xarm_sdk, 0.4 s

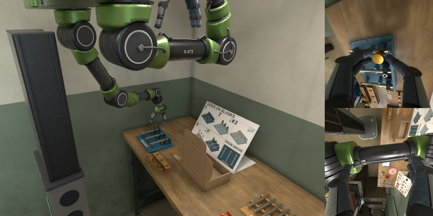R 261 -219 1630, 0 0 -100, 100 0 0, 126, tips 0 -75 146, 12 74 147, -12 74 147. L 590 372 942, -23 11 -97, 87 -42 -25, 30, tips 0 24 146, 12 -23 146, -12 -23 147. Base. Camera -189 -737 1642, 55 74 -39, 80 -60 0
right.set_servo_cartesian([260.8, -218.6, 1630.4, 179.9, 0.0, 90.0])
right.set_gripper_position(850)
right.move_thumb(0.0, -74.8, 145.6)
right.move_index(11.5, 73.6, 146.7)
right.move_middle(-11.5, 73.6, 146.7)
left.set_servo_cartesian([589.9, 372.1, 941.6, -165.6, 0.2, 64.4])
left.set_gripper_position(201)
left.move_thumb(0.0, 24.1, 145.8)
left.move_index(11.5, -22.6, 146.3)
left.move_middle(-11.5, -23.1, 147.1)
base.move(0.0, 0.0, 0.0)

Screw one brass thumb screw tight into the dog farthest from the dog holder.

right.set_servo_cartesian([260.8, -218.5, 1630.4, 179.9, -0.1, 90.0])
left.set_servo_cartesian([592.4, 372.6, 941.4, -166.5, -0.2, 98.0])
left.move_thumb(0.0, 24.0, 145.8)
left.move_index(11.5, -22.7, 146.3)
left.move_middle(-11.5, -22.3, 147.0)
base.move(0.0, -0.1, 0.0)
